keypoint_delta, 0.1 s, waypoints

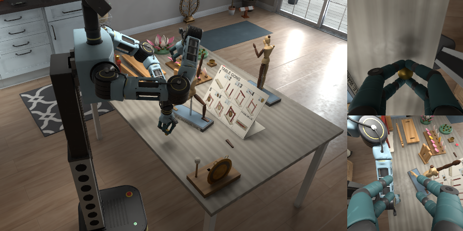R 38 738 1424, -25 78 58, 92 0 40, 44, tips 19 -30 130, 19 30 131, -19 30 131, -19 -30 131. L -24 1175 1352, -1 100 1, -79 0 -61, 0, tips 19 6 130, 19 -6 130, -19 -6 129, -19 7 129. Base. Camera 1266, 1 62 79, 100 -1 0

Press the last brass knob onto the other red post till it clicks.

R492498510497502497506502500m500502500r500499500 L494499507499500495506500500t499489495i500516491m500514493r500486492 B443570612
